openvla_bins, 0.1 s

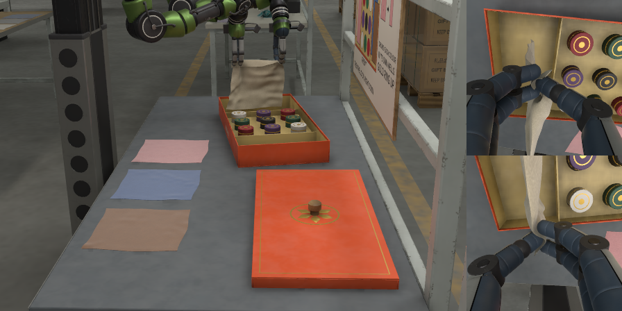R 14 -335 2250, 2 94 34, 12 34 -93, 0, tips 0 -9 145, 12 1 147, -12 2 146. L 171 -342 2266, 2 94 34, 12 34 -93, 0, tips 0 0 143, 12 -12 145, -12 -11 145. Base. Camera 1480, -2 -94 -34

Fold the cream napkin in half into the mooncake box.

128 131 129 128 128 128 0 128 128 128 128 128 128 128 128 128 128 131 128 128 128 128 0 128 128 128 128 128 128 128 128 128 128 128 128
